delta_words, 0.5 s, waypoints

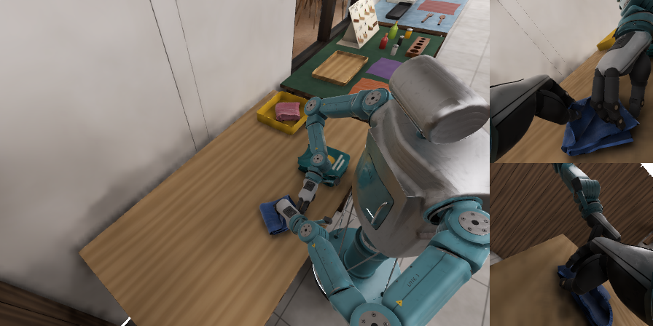R 162 889 500, -26 87 -43, -51 -50 -70, 25, tips 15 27 124, 21 67 125, 4 67 125. L 84 844 485, -13 92 36, 55 37 -75, 0, tips 16 -37 125, 20 -51 126, 4 -52 127. Base. Camera 1719, -5 75 66, 100 7 0

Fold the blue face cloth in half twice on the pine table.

R left 11 up 2 near 9t500500500i500500500m500500500 L open 1t501483494i499512496m500508496
